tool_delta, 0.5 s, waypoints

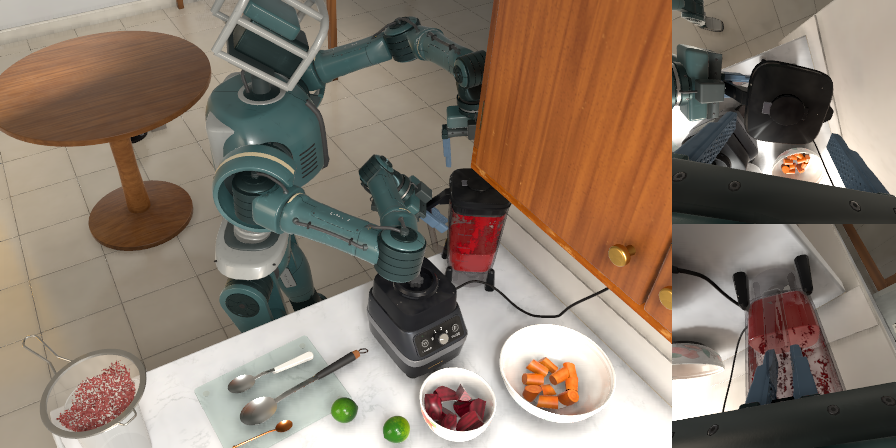R 218 1011 1122, 73 68 -8, 11 0 99, 16. L 274 822 1115, 14 99 -2, 98 -14 -11, 104. Base. Camera 1165, -2 67 74, 100 3 0

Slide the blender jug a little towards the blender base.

R499500499500499500484 L502489552500501497500
